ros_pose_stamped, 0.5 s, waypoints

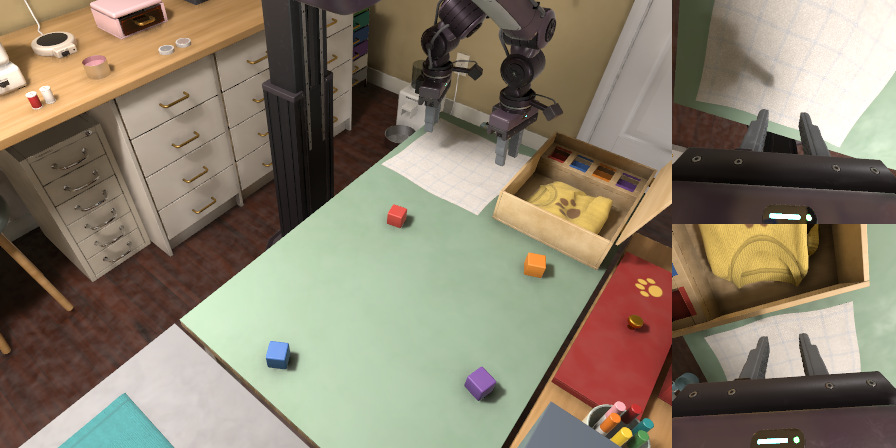R 454 63 92, 10 0 -99, -21 -98 -2, 36. L 244 96 77, 5 -1 -100, 22 -97 2, 37. Base. Camera 688 -844 759, -44 54 -72, 79 62 -1
right_pose: {position: {x: 0.4540, y: 0.0628, z: 0.0920}, orientation: {x: -0.993, y: 0.107, z: -0.052, w: 0.004}}
right_gripper: {position: 0.0359}
left_pose: {position: {x: 0.2444, y: 0.0962, z: 0.0766}, orientation: {x: 0.993, y: 0.113, z: 0.027, w: 0.007}}
left_gripper: {position: 0.0368}
base: {forward: 0.0000, left: 0.0000, turn_left: 0.000}

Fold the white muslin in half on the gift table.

right_pose: {position: {x: 0.4511, y: 0.0819, z: 0.0597}, orientation: {x: -0.998, y: 0.034, z: -0.053, w: -0.001}}
left_pose: {position: {x: 0.2281, y: 0.0962, z: 0.0598}, orientation: {x: 0.999, y: -0.035, z: 0.025, w: 0.004}}
